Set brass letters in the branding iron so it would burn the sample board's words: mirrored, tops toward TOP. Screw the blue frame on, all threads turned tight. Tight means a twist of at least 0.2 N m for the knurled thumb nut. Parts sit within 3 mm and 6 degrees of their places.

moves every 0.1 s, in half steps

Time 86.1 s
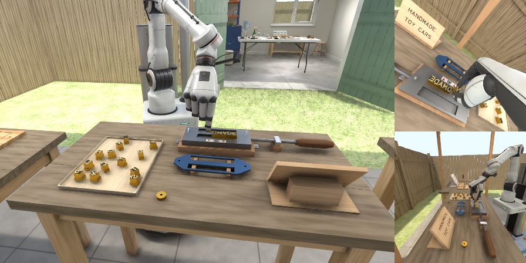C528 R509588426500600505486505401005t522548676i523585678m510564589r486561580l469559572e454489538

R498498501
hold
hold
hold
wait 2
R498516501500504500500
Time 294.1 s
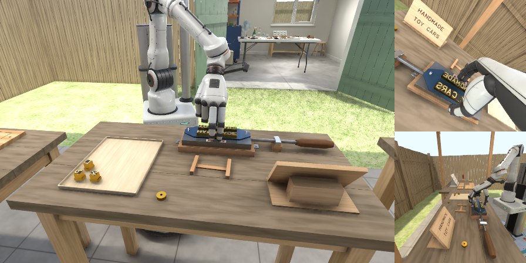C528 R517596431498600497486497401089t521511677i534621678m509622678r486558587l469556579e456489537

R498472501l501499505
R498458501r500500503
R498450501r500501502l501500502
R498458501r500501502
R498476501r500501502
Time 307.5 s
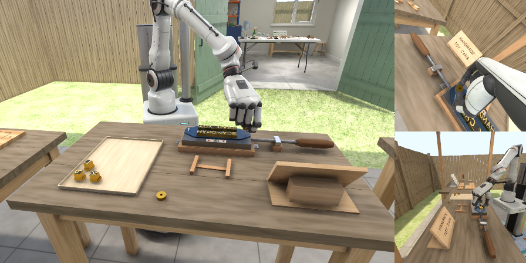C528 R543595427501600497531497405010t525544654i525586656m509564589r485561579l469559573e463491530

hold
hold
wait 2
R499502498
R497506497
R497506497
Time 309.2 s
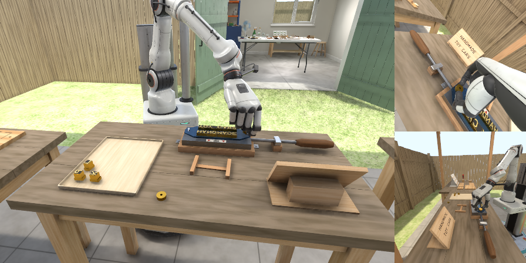C528 R543598427501600497530497404010t525544654i525586656m509564589r485561579l469559573e464491528

R498504504502532499500i501492497
R498502504500552500500t501510497i501491497
R500502503500564500500i502490496m500500499
R500502503501570502500
R500502503500574503500
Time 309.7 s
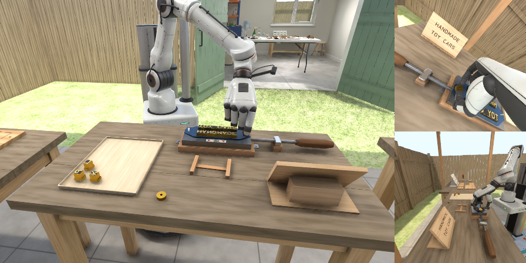C528 R543598427501600498477498403009t524545654i525586657m509564589r485561579l469559573e471493525

R500502503500572503500
R500502500500572503500
R500502500501566502500t502507498i501493497
R500500500501540502500t501502499i500498499
R500498500t501500500i500501500
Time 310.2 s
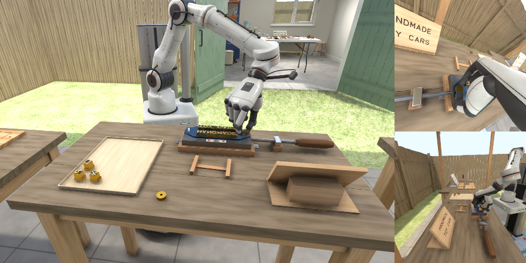C528 R543598428499600498432498427009t523544654i525586657m509564589r485561579l469559573e485500517

R497498500501498502500t501499500i500502500
R497498500501490502500t501498500i500502500
R497498500500472500500t501497500i500502500
R497500500500454500500t500496500i500504500
R496498501500442500500t500496500
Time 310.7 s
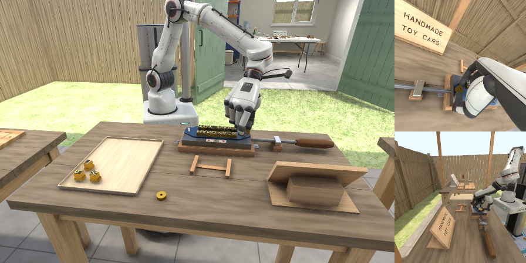C528 R543599427498600498453498412015t524540654i525590657m509564589r485561579l469559573e481497520

R496498501499440498500
R497496503499460498500t500501500i499502499m500499507r500498506l501497504
Rm500499508r500498505l501496505
Rm500501510r500497510l501498508
Rt501501500m500500509l501499505
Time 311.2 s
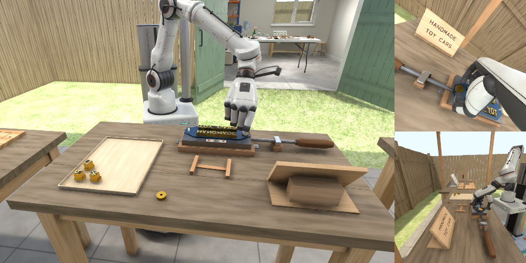C528 R543598428499600498475497403016t524541654i524593656m509563598r486558587l469556579e474494524

R497498500m500499508r500500505
Rr500500503l501500502
Ri500499500r500500503l501500503
Rm500500501
Rm500500501r500500502l500500502
hold
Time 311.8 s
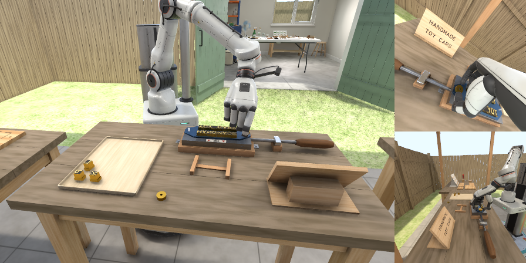C528 R543598427499600497475497403015t524541654i524593656m509562605r486558593l469555584e474494524

hold
R507498512
R514496522
R501496520
R480498514
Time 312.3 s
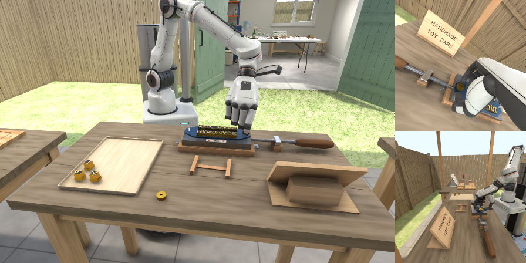C528 R544598430499600497475497403017t524541654i524596658m509562605r486558594l469555584e474494525

R470500514
R471502512i501495498
R474502485i501495498
R481500459i501496499
R499498462i500500501
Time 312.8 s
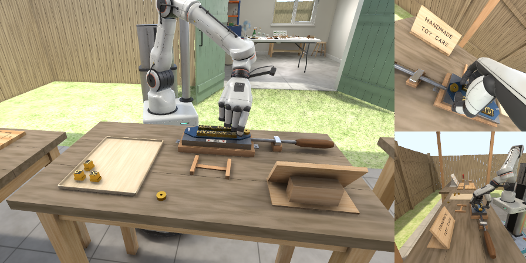C528 R538598426499600498475498403015t524540654i525591656m509562605r486558594l469555584e471493526

R517498483
R526496494
R529496491
R531498487t505506499i500501500
R529500488t505507499
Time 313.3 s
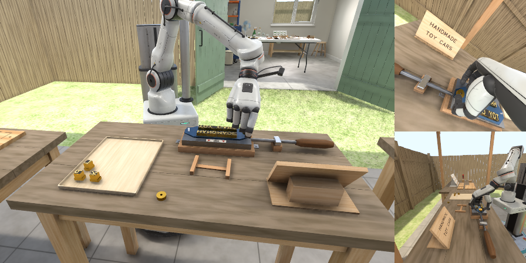C528 R546598424499600498475497403020t524536656i525592657m509562605r486558594l469555584e476495522

R524500516t504509498
R516500547
R496496542t499500500
R474498519t498498501
R464498507
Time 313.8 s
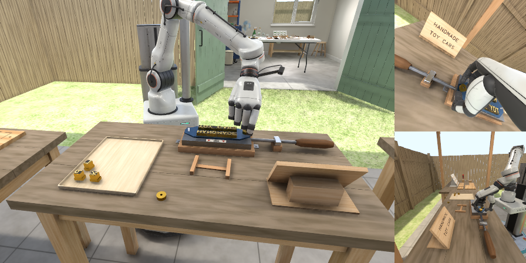C528 R546598430499600497475497403016t525542655i525596658m509562605r486558594l469555584e475494524

R462500511
R468500514i499495498
R469504510i500494499
R476502484i500494499
R482500457i500497499
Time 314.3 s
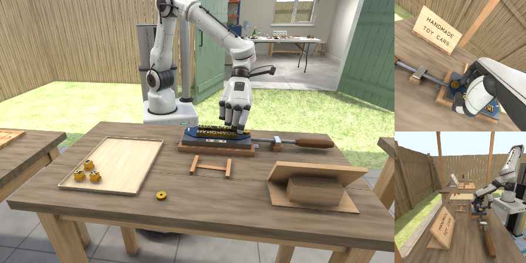C528 R539598429499600497475497403014t524541655i525591656m509562605r486558594l469555584e471493527

R499498462i500501500
R516498484
R526496494t502502499
R532498491t505503498
R531498487t506505498
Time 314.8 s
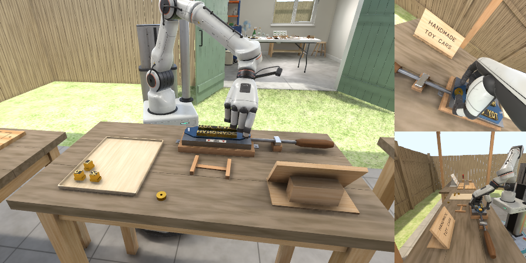C528 R544598425499600498475498403020t522535655i525592656m509562605r486558594l469555584e475495523

R528498490t506507498
R523500518t504509498
R516500547t501504499
R496498542t498500500
R476496518t498498501
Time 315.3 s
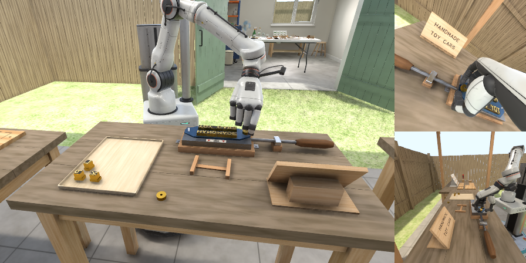C528 R548598430499600497475497403014t526542654i525594657m509562605r486558594l469555584e476495524

R464498507t498498501
R461500512
R466500515i500495498
R469504510i500495499
R475502482i500495499
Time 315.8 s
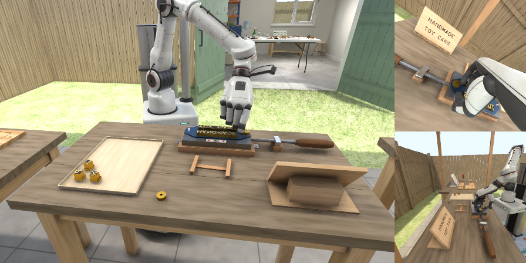C528 R540599431499600497475497403015t524541655i524592656m509562605r486558594l469555584e471493527

R481500459
R500498463i500501500
R517498486
R526496494
R531498490t504503499
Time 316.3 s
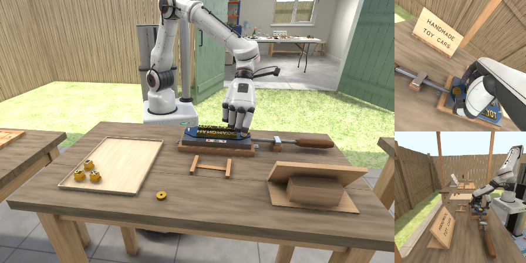C528 R542598425499600498475498403020t521536656i524593656m509562605r486558594l469555584e473494523

R531500487t505505498
R529500488t505508498
R524500516t504509498
R516498547
R495498544t499499500
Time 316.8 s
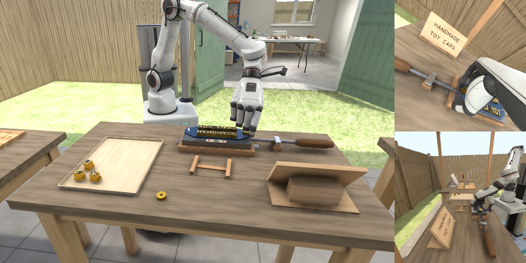C528 R549598429499600497475497403012t526544654i524593656m509562605r486558594l469555584e477495523

R474498519t498498501
R464500507
R461500512i499496499
R468500514t500499500i500495499
R471504509i500494499
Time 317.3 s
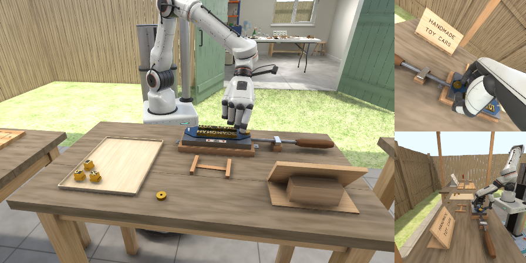C528 R541598431500600497475497403016t524541655i524594657m509562605r486558594l469555584e471493527

R476502484
R481500459
R498498463i500501500
R516498484
R528496493
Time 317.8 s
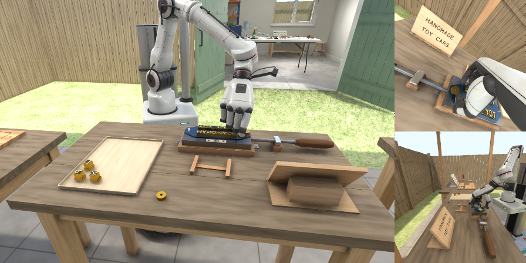C528 R540599425499600498475498403019t521537656i525592656m509562605r486558594l469555584e473494524

R532498491t504504499
R531498487
R528498490t505508498
R524500516t504509498
R516500547
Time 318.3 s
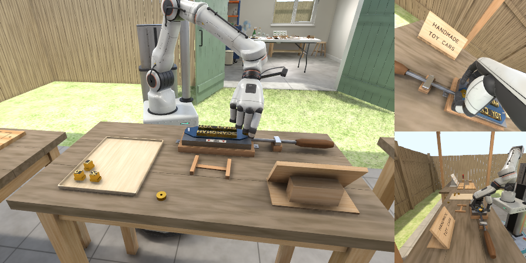C528 R548599426499600498475498403013t526543654i525592656m509562605r486558594l469555584e477496521

R495498541t499500500
R476496518t498498501
R464498507
R461500512
R466500515i500495499
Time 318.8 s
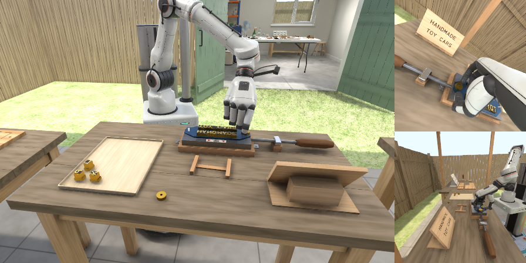C528 R542598431499600497475497403016t525541655i524595657m509562605r486558594l469555584e473493526

R472504510t500499500i500495499
R476502484i500495499
R480500457
R488498463i500501500
hold
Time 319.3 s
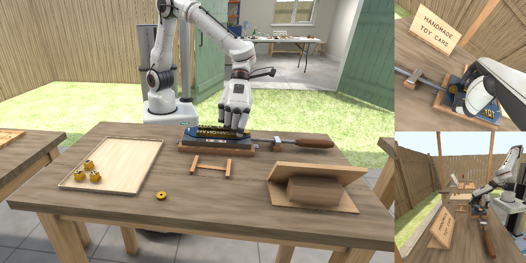C528 R538599425499600498475498403016t524540655i524592656m509562605r486558594l469555584e471493525

R497496500
hold
Rt500501499
hold
R506498500
R516498500t501501500
R526498497t502501500
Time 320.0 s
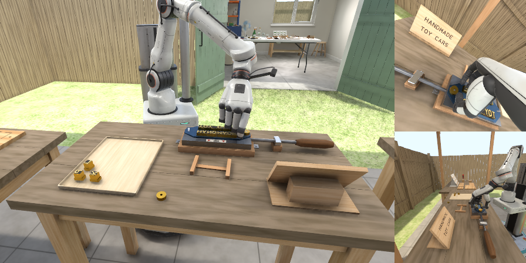C528 R539599425499600498475497403015t522540654i524592656m509562605r486558594l469555584e472494524

R530498493
R531498487t506505499
R528500484t506507499
R527502501t506508498
R521502535t504509498
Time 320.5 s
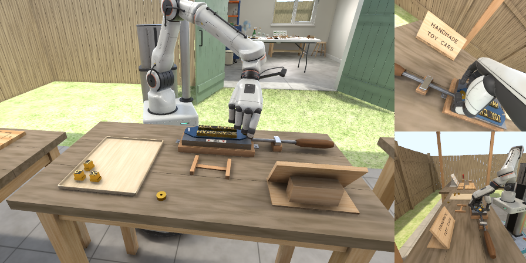C528 R547599424499600498475498403014t526541654i524592656m509562605r486558594l469555584e477496521

R506498547t499501500
R485498528t497498501
R471498509
R460500508
R462500514i500495499
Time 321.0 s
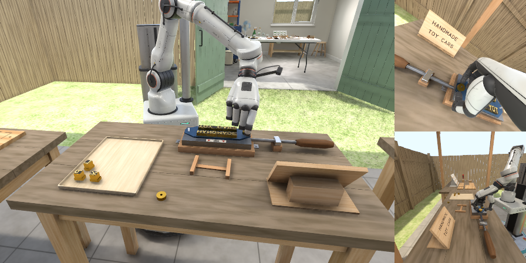C528 R544598430499600497475497403016t524541655i524596657m509562605r486558594l469555584e473494525

R469502516
R473504499i500495499
R476502468i500495499
R490498456i500499500
R509498474i500501500
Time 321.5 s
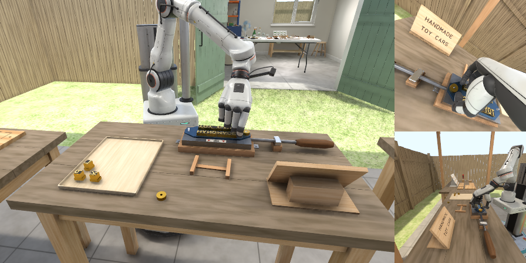C528 R539599426499600498475498403014t524541655i525591656m509562605r486558594l469555584e472493525

R522498492
R528498493
R531498487t505504499
R531500484t506506498
R527502501t505508498
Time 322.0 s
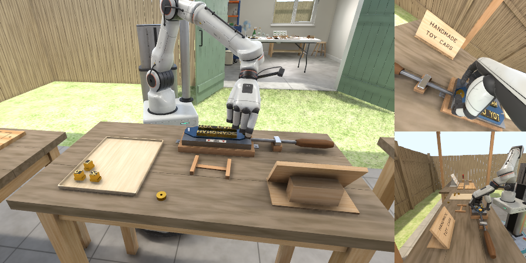C528 R546599424499600498475498403020t524536656i525592656m509562605r486558594l469555584e477496521

R521500535t503509497
R506498547t500502499
R484496531t499499500
R469498510t498497501
R461500509
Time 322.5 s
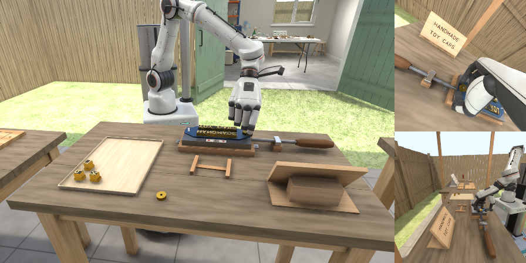C528 R546599430499600497475497403016t525542654i525596657m509562605r486558594l469555584e475494525

R462500514i500495499
R469502516i500495499
R475504498i500495499
R477500467i500495499
R490498456i500499500
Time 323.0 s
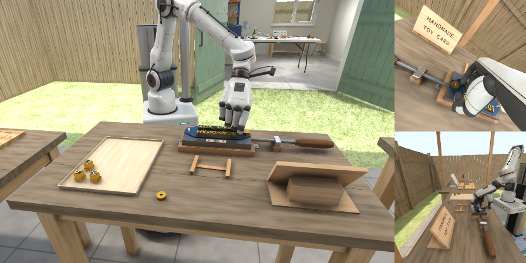C528 R539599428499600497475497403015t524540654i524591656m509562605r486558594l469555584e471493526

R508498475i500501500
R522498492
R529498494t503503500
R532498489t504505499
R531498484t505507499
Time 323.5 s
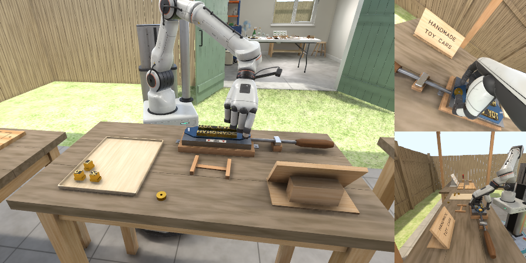C528 R544599425499600498475498403021t521535656i525592656m509562605r486558594l469555584e475495522

R527502501t505509498
R521500535t504510498
R506498547t500502499
R483496530t499498500
R469498510
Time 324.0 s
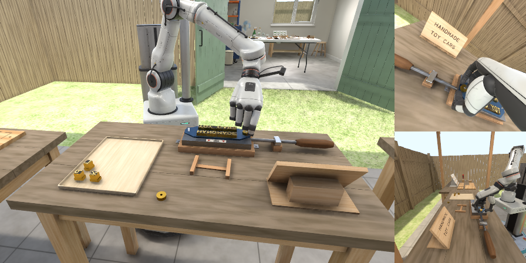C528 R548599430499600497475497403013t526543654i525593657m509562605r486558594l469555584e476495524

R460500508t499498501
R459502513i499496499
R464502517i499495499
R472504500i500495499
R477500467i500496499
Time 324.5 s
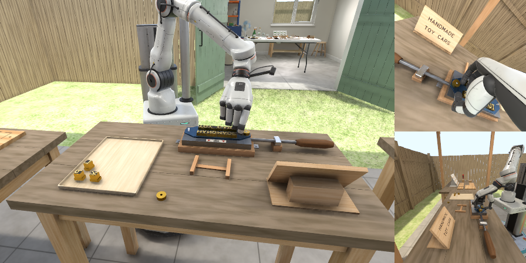C528 R539599431499600497475497403015t525541655i524592656m509562605r486558594l469555584e470493527

R492498457i500499500
R509498474i500501501
R522498492
R529498494i500501500
R535498489t507502500
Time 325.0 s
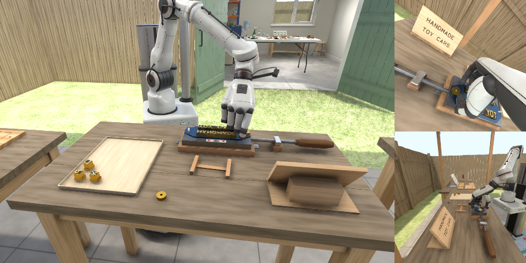C528 R541599425499600498475498403017t515538655i525592657m509562605r486558594l469555584e474494523

R540498485t511503499
R540498501t514505499
R533502533t516510498
R507502546t504504499
R483496530t499500500
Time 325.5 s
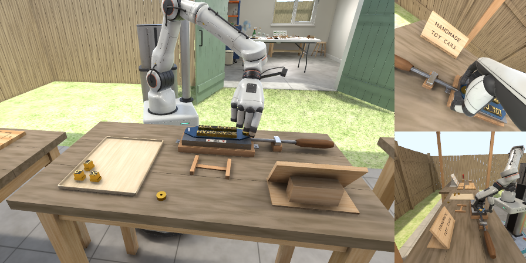C528 R549599429499600497475497403013t529543654i525592656m509562605r486558594l469555584e477495523

R468496509t496498501
R460500508
R460502505t498499500
R468504493
R484504487i498495499
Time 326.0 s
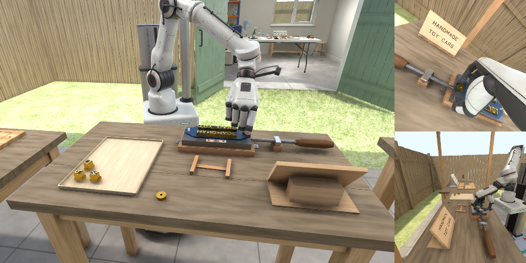C528 R545599429500600497477497403015t524541654i526593656m509562605r486558594l469555584e473494525

hold
Ri499499500
R500498500i500501500
hold
hold
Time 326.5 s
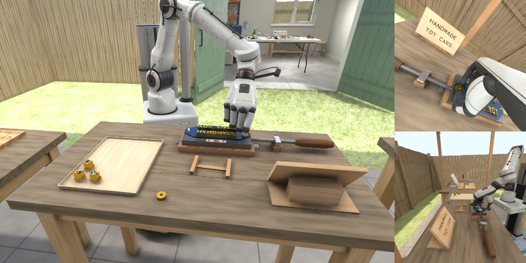C528 R543600428499600498475497403015t524541654i524592656m509562605r486558594l469555584e474494524

hold
R498498501
R500498500
hold
hold
hold
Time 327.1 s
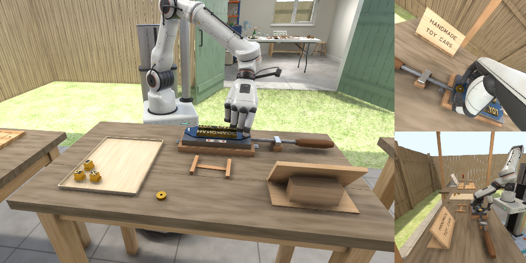C528 R544600428499600498475497403015t524541654i524592656m509562605r486558594l469555584e474494524

R500500500500474500500t500501500i500499500
R503500500500446500500
R501498502499434498500
R500498503500432497500i500499500
R498498501500454497500t500504500i500495500
